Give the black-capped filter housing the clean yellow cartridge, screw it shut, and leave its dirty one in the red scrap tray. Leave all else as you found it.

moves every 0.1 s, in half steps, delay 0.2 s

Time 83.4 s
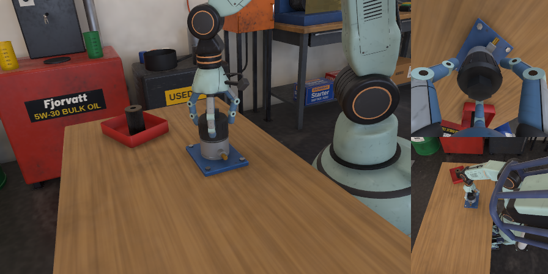C526 R497583439500600500416500446084t500450646i544525646m457525646e570474425

R500500500500386500500
R500500500500388500500
R500500500500386500500
R500500500503388500500
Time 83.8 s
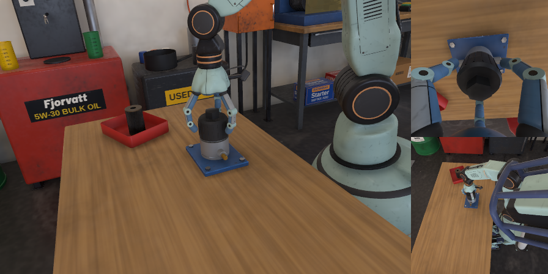C526 R497583439500600499486499401084t500450646i544525646m457525646e570474425

R500500500503388500500
R500500500500398500500
R500500500500434500500
hold
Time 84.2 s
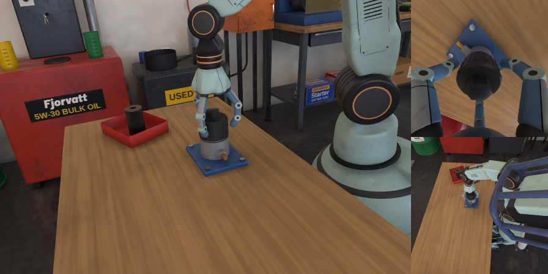C526 R497583439500600500571500429084t500450646i544525646m457525646e570474425

hold
R500500500500500500500
hold
Rt500505500i495497500m504497500
R500500500500502500500
Rt500505500m504497500
